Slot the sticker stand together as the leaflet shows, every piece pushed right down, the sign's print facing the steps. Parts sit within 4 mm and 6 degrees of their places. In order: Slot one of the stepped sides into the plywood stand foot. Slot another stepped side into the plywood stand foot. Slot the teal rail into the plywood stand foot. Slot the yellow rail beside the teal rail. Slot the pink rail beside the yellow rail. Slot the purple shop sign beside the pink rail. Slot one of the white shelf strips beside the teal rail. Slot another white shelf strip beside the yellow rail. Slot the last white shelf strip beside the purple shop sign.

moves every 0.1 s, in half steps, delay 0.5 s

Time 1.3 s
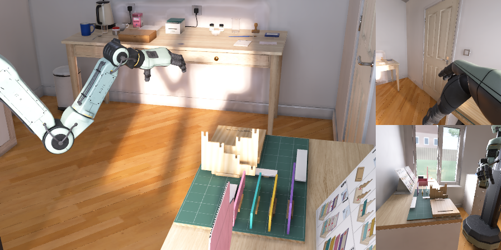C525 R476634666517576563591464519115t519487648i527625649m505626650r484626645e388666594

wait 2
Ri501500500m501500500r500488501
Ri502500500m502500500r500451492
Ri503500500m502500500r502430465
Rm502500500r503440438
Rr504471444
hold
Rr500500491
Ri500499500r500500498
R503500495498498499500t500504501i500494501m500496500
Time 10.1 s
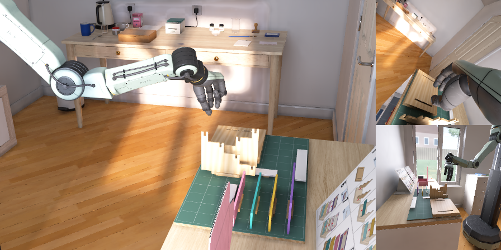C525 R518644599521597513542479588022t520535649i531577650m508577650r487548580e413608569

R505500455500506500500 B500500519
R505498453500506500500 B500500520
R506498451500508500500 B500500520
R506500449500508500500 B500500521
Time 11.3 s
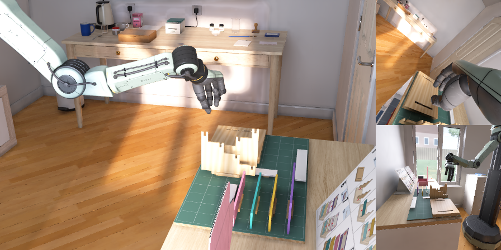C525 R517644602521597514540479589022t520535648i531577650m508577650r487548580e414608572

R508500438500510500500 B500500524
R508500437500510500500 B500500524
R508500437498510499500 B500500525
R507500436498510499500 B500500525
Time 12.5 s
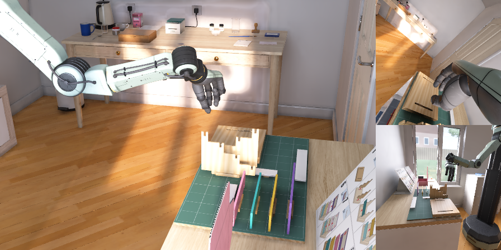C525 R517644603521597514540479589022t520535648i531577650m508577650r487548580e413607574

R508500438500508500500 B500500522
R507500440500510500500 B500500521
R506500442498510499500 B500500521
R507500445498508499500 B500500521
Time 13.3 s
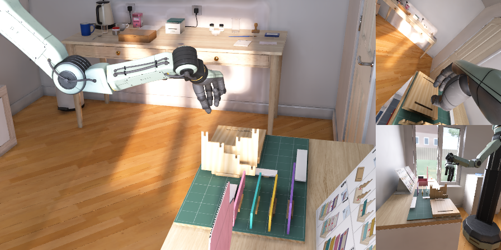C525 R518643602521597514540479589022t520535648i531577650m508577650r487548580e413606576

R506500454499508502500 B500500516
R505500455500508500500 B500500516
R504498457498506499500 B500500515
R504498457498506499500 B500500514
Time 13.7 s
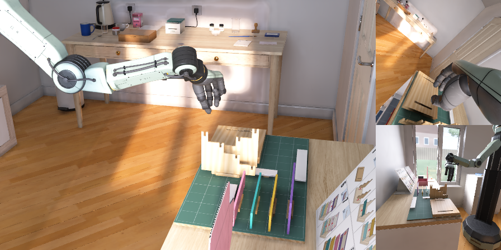C525 R518644602521597514540479589022t520535648i531577650m508577650r487548580e413606576

R505500460500506500500 B500500512
R503500463500506500500 B500500511
R504500466500506500500 B500500511
R504500471500504500500 B500500510
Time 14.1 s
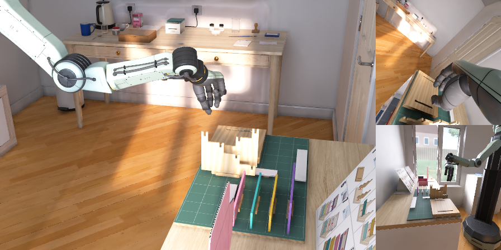C525 R518644601521597514541479589022t520535648i531577650m508577650r487548580e413605576

R502500474500504500500 B500500509
R502500474500504500500 B500500508
R503500477 B500500506
R502500479498504499500 B500500505
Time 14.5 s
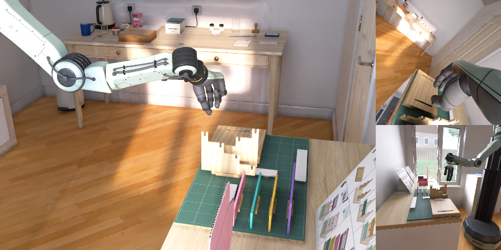C525 R518643599521597513542479588022t520535648i531577650m508577650r487548580e413605576

R500500482 B500500504
R500500487500502500500 B500500503
R501500489
R501500494
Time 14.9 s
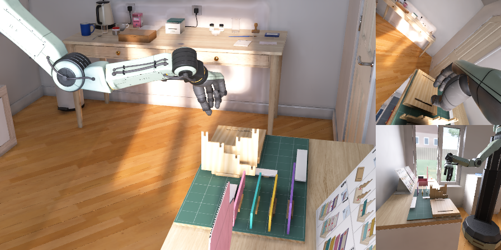C525 R518644598521597513542479588022t520535648i531577650m508577650r487548580e413604576

R500500496
R497500494500502500500 B502500500
R494498495 B503500500
R495500497 B504500500
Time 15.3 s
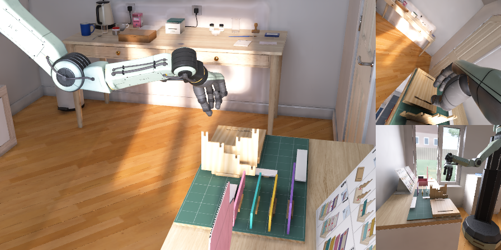C525 R518644597522597513543479588022t520535648i531577650m508577650r487548580e413604575

R493500496 B505500500
R490500493 B506500500
R489500492 B506500500
R487500491 B507500500
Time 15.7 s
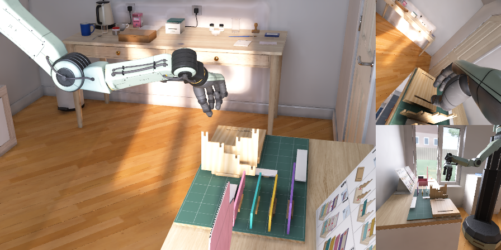C525 R518644596522597513543479588022t520535648i531577650m508577650r487548580e413604575

R485500490 B509500500
R485500490 B510500500
R485500490 B510500500
R481502488 B511500500
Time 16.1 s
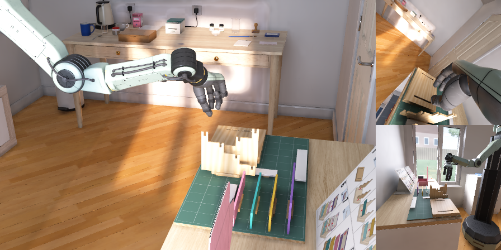C525 R518643596522597512544479587022t520535648i531577650m508577650r487548580e413606576

R479500484 B512500500
R479500484 B513500500
R478500486 B513500500
R478502486 B514500500
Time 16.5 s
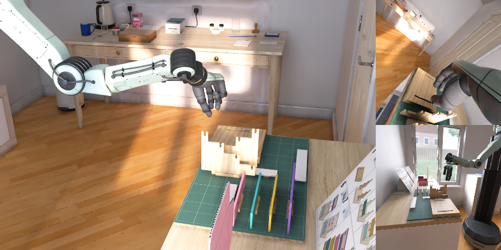C525 R518643596522597512544479587022t520535648i531577650m508577650r487548580e414608577

R477500483 B515500500
R476500481 B515500500
R475502482 B515500499
R475500482 B516500499
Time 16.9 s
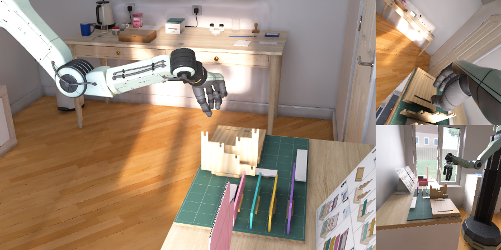C525 R518643595522597513544479587022t520535648i531577650m508577650r487548580e415610579

R472500481 B516500500
R474500482 B516500500
R474498482 B517500500
R472500481 B517500500
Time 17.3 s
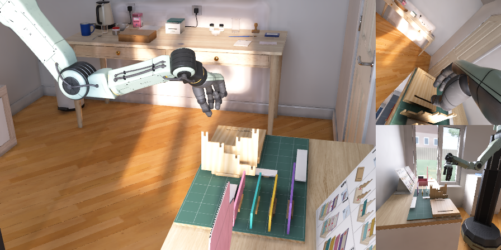C525 R518644596522597512544479587022t520535648i531577650m508577650r487548580e416613582

R474502482 B517500500
R474500482 B517500500
R473500479 B517500500
R473500479 B516500500
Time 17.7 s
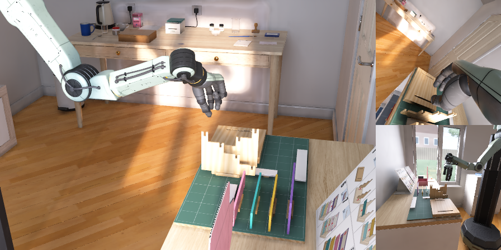C525 R518644595522597512544479587022t520535648i531577650m508577650r487548580e417616584

R474500482 B516500500
R474500482 B516500500
R474500482 B516500500
R475500482 B515500500
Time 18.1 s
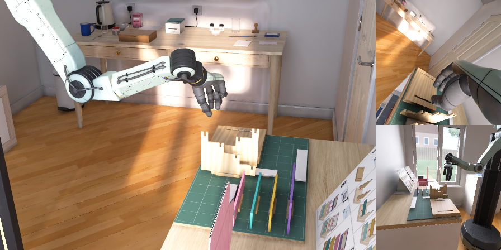C525 R518644595522597512544479587022t520535648i531577650m508577650r487548580e419618588

R477500483 B515500500
R477500483 B515500500
R477500483 B514500500
R478500486 B513500500
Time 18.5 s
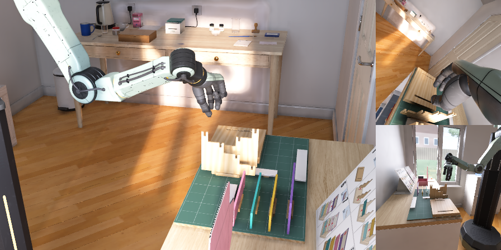C525 R518644595522597512544479587022t520535648i531577650m508577650r487548580e421620591

R480500487 B512500500
R481500485 B511500500
R482500486 B511500500
R483500489 B510500500
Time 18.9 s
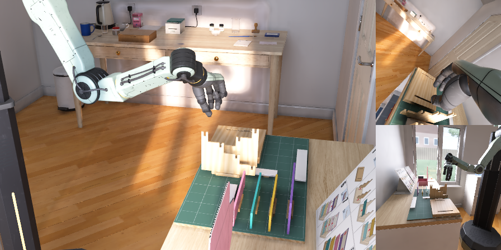C525 R518643595522597512544479587022t520535648i531577650m508577650r487548580e423622594

R485500490 B509500500
R487500491 B508500500
R489500492 B508500500
R490500493 B507500500
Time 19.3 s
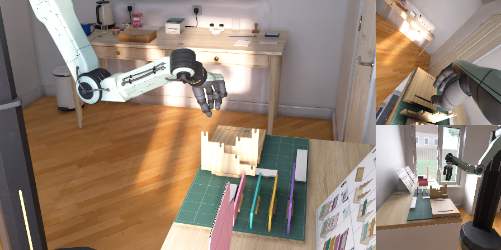C525 R518644595522597512544479587022t520535648i531577650m508577650r487548580e425623596

R492500494 B505500500
R491500495 B504500500
R493500496 B503500500
R495500497 B502500500
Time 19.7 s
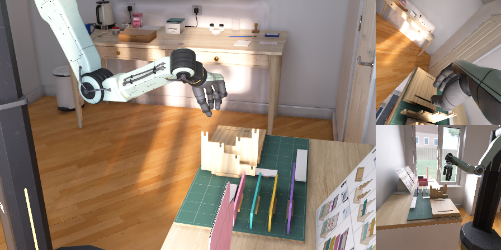C525 R518644595522597512544479587022t520535648i531577650m508577650r487548580e426624598

hold
hold
hold
R502502496496500500500
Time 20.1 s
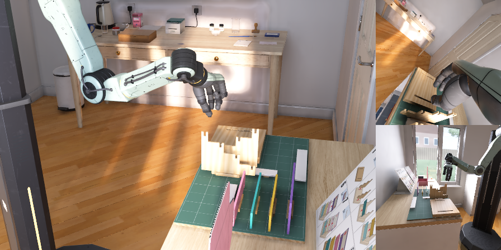C525 R518644595522597512544479587022t520535648i531577650m508577650r487548580e427624600

R505508491491498500500
R511516483485494499500
R518524475480492496500
R527534462480488496500
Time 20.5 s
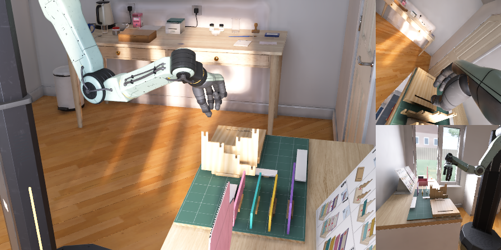C525 R518644595522597512544479587022t520535648i531577650m508577650r487548580e427624600

R532542451482484500500
R534542448488484501500
R531538451493484501500
R522528462497488501500
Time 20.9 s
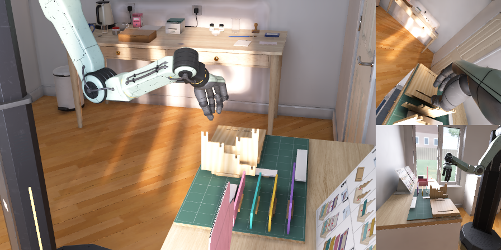C525 R519646592522597505541486590022t520535648i531577650m508577650r487548580e429624600

R515516476500494500500
R506506489
R501502498498498499500
R499500502
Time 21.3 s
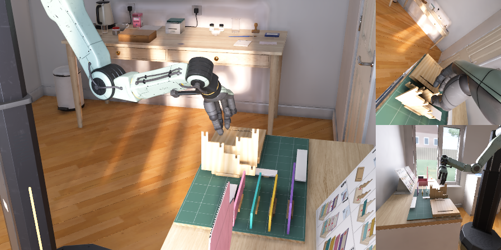C525 R526656581523597497530496595022t520535648i531577650m508577650r487548580e436619596

hold
hold
R500502500500500504500
R503508499503500508500
